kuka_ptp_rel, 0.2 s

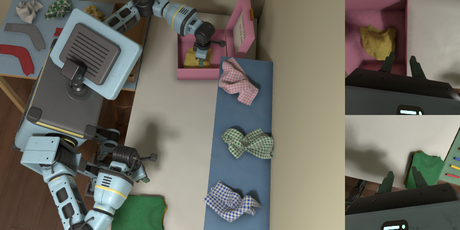R joints 135 60 -91 139 90 -90 50, 395 -227 970, 26 0 -97, 49 -86 13, 49. L joints 136 53 -107 84 100 -87 22, 572 380 937, 1 0 -100, -13 -99 -1, 42. Torso joints 367. Base. Camera 578 -639 2399, -7 43 -90, 99 13 -1

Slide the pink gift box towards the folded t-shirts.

L: PTP_REL {A1 -0.44, A2 -0.75, A3 0.12, A4 0.15, A5 -0.20, A6 0.24, A7 8.30}
L: GRIP(35.9)
